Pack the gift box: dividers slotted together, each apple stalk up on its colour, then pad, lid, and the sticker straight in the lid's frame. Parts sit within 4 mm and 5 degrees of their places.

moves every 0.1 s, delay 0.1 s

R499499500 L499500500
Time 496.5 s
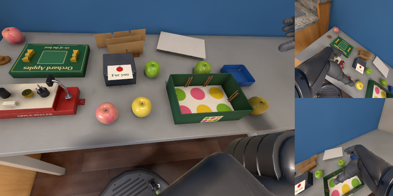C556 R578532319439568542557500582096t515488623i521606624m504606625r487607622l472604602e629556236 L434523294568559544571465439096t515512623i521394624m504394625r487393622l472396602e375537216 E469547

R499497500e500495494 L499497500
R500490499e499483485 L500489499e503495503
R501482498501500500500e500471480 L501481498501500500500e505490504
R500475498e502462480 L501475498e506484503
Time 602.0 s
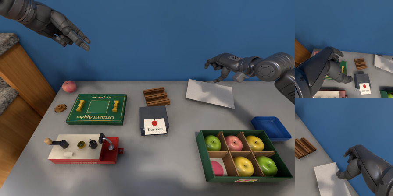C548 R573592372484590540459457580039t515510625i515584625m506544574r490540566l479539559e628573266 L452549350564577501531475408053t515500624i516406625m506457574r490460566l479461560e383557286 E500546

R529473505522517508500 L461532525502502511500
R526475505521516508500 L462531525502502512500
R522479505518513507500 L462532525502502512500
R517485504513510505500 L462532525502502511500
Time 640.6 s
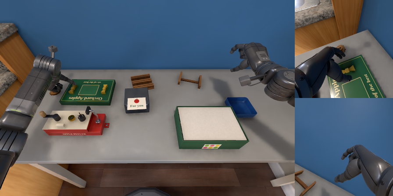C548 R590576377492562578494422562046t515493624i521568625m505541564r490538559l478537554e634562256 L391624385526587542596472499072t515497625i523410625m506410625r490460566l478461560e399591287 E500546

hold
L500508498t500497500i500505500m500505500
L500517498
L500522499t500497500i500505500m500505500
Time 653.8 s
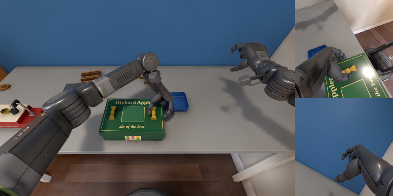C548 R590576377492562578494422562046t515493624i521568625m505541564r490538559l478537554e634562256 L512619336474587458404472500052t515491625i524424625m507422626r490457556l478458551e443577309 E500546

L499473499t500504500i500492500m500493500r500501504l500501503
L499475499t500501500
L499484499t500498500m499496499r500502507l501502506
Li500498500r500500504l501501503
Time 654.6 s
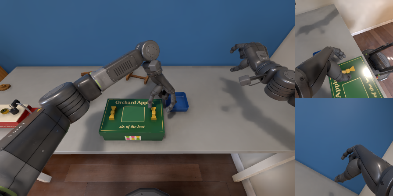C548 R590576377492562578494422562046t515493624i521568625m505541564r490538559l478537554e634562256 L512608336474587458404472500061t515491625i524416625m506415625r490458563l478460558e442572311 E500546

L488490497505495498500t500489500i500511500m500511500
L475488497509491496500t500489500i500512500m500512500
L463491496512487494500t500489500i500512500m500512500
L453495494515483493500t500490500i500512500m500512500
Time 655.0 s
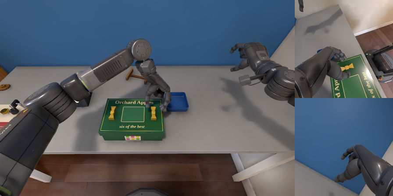C548 R589576377491562578494422562046t515493624i521568625m505541564r490538559l478537554e633562256 L506605335481591464404475490040t515481625i524427626m506426625r490460566l479461559e433572310 E500546

L448497492518481491500t500490500i500506500m500507500
L446498491519480491500t500496500i500505500m500505500
L446498491519479491500t500496500m500503500
L447499491519479491500t500497499i500504499
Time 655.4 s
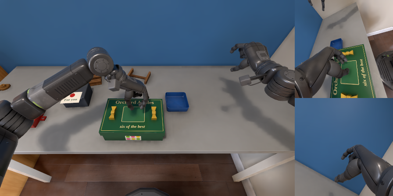C548 R590575377492562578494421562046t515493624i521568625m505541564r490538559l478537554e634562256 L489605334497598482407490464022t515472625i524435626m506435625r490460566l479461559e404577298 E500546

L447499491519480491500t500498500i500501500m500501500e439498438
L446500491519480491500e444491432
L446500492519480491500
L448500492519480491500
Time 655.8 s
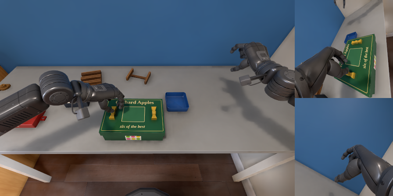C548 R590576377492562578494421562046t515493624i521568625m505541564r490538559l478537554e634562256 L466605332512598514425518437018t515470625i524437626m506437625r490460566l479461559e379577273 E500546

L451500492518481492500
L456500493516483493500
L464500495513486494500
L472501496511488495500
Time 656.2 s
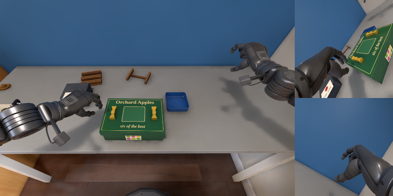C548 R590575377492562578494421562046t515493624i521568625m505541564r490538559l478537554e634562256 L448605330515590540446542427018t515470625i524437626m506437625r490460566l479461559e366567247 E500546

L475501497509490496500
L476501497509490496500
L474501497509490496500
L475501497510490496500
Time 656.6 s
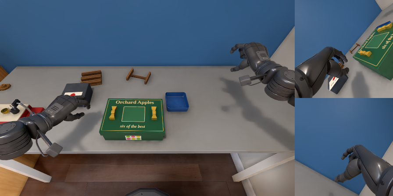C548 R590575377492562578494421562046t515493624i521568625m505541564r490538559l478537554e634562256 L437605329514583554459554427018t515470625i524437626m506437625r490460566l479461559e363556237 E500546

L474500497510489496500
L472500497511488495500
L464501496515485493500
L456502495518482491500
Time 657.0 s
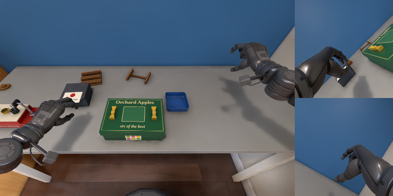C548 R590575377492562578494421562046t515493624i521568625m505541564r490538559l478537554e634562256 L426605328509573567474567430018t515470625i524437626m506437625r490460566l479461559e363547236 E500546

L452504495519481491500
L455511498517482492500
L467526507513486494500
L479537518508490496500
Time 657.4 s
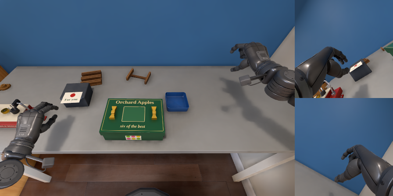C548 R590575377492562578494421562046t515493624i521568625m505541564r490538559l478537554e634562256 L408608328498554584499584446018t515470625i524437626m506437625r490460566l479461559e363550235 E500546

L489533533
L494522543501498500500e511550503
L497511542
L498505532
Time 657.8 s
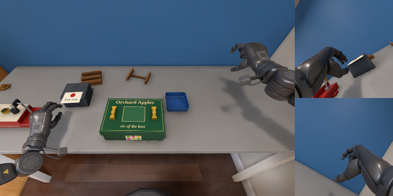C548 R590575377492562578494421562046t515493624i521568625m505541564r490538559l478537554e635562256 L403619341494550587504587451018t515470625i524437626m506437625r490460566l479461559e366572236 E500546

L499500517
L499498506
hold
hold
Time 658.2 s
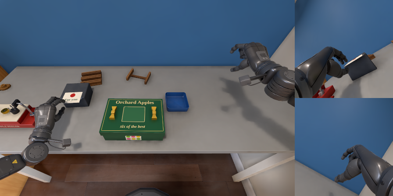C548 R590575377492562578494421562046t515493624i521568625m505541564r490538559l478537554e634562256 L402620347493550586504587450018t515470625i524437626m506437625r490460566l479461559e368579237 E500546

hold
hold
hold
L501500501
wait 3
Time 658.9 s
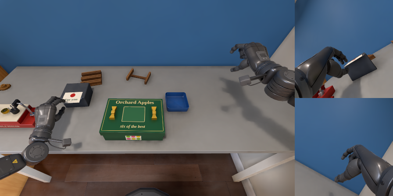C548 R590575377492562578494421562046t515493624i521568625m505541564r490538559l478537554e634562256 L403620348493550586504587450018t515470625i524437626m506437625r490460566l479461559e368579238 E500546

L500500506
L499500512
L499499516
L499499515
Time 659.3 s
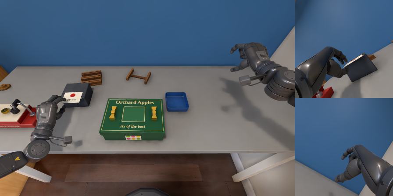C548 R590575377492562578494421562046t515493624i521568625m505541564r490538559l478537554e634562256 L402620351493550586504587450018t515470625i524437626m506437625r490460566l479461559e369580239 E500546

L500499509
hold
hold
hold
L500499499t500494500i500506500m500505500
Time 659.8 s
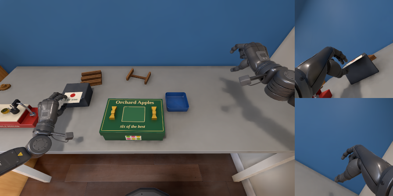C548 R590575377492562578494421562046t515493624i521568625m505541564r490538559l478537554e634562256 L402620354493550586504587450018t515470625i524437626m506437625r490460566l479461559e370583240 E500546

L500498498
L500497498t500494500i500506500m500505500
L500497498t500494500i500507500m500505500
Lt500495500i500506500m500505500
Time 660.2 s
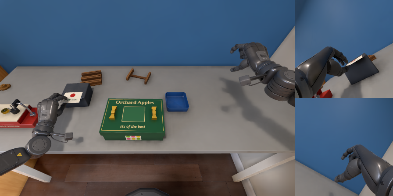C548 R590575377492562578494421562046t515493624i521568625m505541564r490538559l478537554e634562256 L402619353493550586504587450006t515464625i524443626m506442625r490460566l479461559e370582240 E500546

Lt500494500i500506500m500505500
Lm500505500
L500499500500501500500t501491496i498506497m500503498r500500499
Lt502482492i497509496m500506496r500500497l500500498
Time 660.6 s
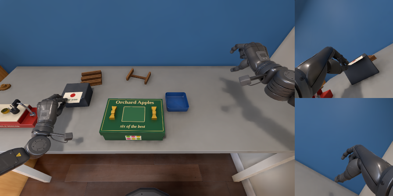C548 R590575377492562578494421562046t515493624i521568625m505541564r490538559l478537554e634562256 L402619353494550586504587450000t515461626i525448626m506447626r490460566l479461559e370582240 E500546

Lt503475488i497511495m499508494l501500497
Li497509495r500500497
L499500499t503476490i497509496m499507496r500500497l501499497
Lr500500497
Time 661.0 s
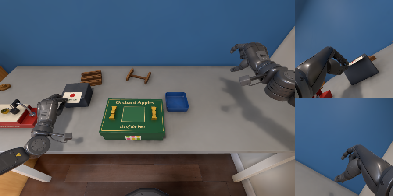C548 R590576377492562578494421562046t515493624i521568625m505541564r490538559l478537554e634562256 L402619353494550586503587450000t515459624i524449626m506447624r490460563l479461556e369581240 E500546

L499499499498500500500t503479491i497511495m500508496r500500497l500500498
L499497501493499500500i497512494r500499497l500500498
L499496502488499499500
L499495503483500499500t502480491r500499498l500499498
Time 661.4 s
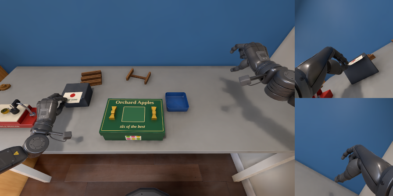C548 R590576377492562578494421562046t515493624i521568625m505541564r490538559l478537554e634562256 L402619353494555583504584445000t515457624i524448626m506447624r490460559l479460553e369580240 E500546

L499495504481500499500
L499494504480500499500r500499498
L499495504479500499500
L499495505480500499500l500499499
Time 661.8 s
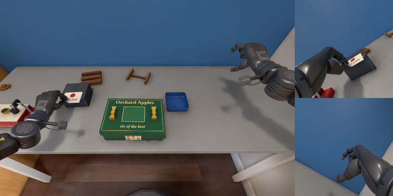C548 R590576377492562578494421562046t515493624i521568625m505541564r490538559l478537554e634562256 L402618354495575566505566426000t515457624i524448625m506447624r490459557l478459552e366572241 E500546

L499495505481500500500r499499499
L500496505483500501500
L502496503486500506500
L504496501492500513500
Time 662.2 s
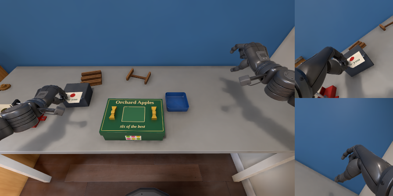C548 R590576377492562578494421562046t515493624i521568625m505541564r490538559l478537554e634562256 L402617355494589546505546411000t515457624i524448625m506447624r490458556l478458551e366567245 E500546

L506497500497500518500
L506497500499500520500
L506496500499500517500
L504495500499500511500
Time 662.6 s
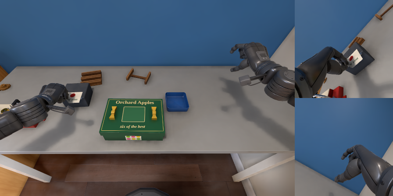C548 R590576377492562578494422562046t515493624i521568625m505541564r490538559l478537554e634562256 L403616356473587541495541409000t515457624i524448625m506447624r490458556l478458551e368571250 E500546

L503492499500500506500
L504488499
L504485499501500499500
L505483499501500495500
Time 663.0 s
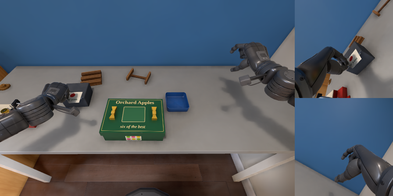C548 R590576377492562578494422562046t515493624i521568625m505541564r490538559l478537554e635562255 L405615355466585539492539408000t516458624i524448625m506447624r490458556l478458551e369573252 E500546

L504485498501500495500
L502496499500500497500
L500500500
hold
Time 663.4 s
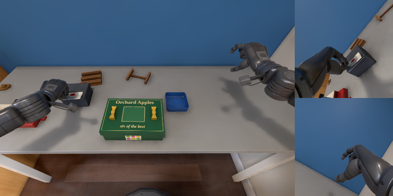C548 R590575377492562578494421562046t515493624i521568625m505541564r490538559l478537554e634562256 L406611356470587540494540409000t515457624i524448625m506447625r490458556l478458551e368571253 E500546

hold
L500486499t501482492i497510496r500499500
L501470500t500485494i498509497m499507496
L504455502501500499500t500487495i498508498m499506497e498485505
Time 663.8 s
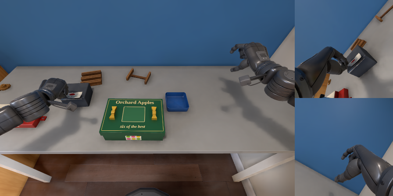C548 R590576377492562578494422562046t515493624i521568625m505541564r490538559l478537554e634562256 L406608356470587540494540409000t515458624i524448625m506447625r490457556l478458551e368571253 E500546

L510451506502501499500t500489496m499505497
L524464514505502498500t500489496i498506497
L539483521508503496500t500490496i499506497m500504498
L549500523511503494500i499505498
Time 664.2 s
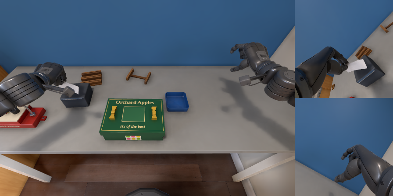C548 R590575377492562578494421562046t515493624i521568625m505541564r490538559l478537554e634562256 L413592360473585545493545411000t515458624i524449626m506447624r490457556l478458551e369568257 E500546

L552509520512503494500
L554513511512503494500t500491497i498504499e525534524
L556513501512503494500e526533519
L555511489512503494500
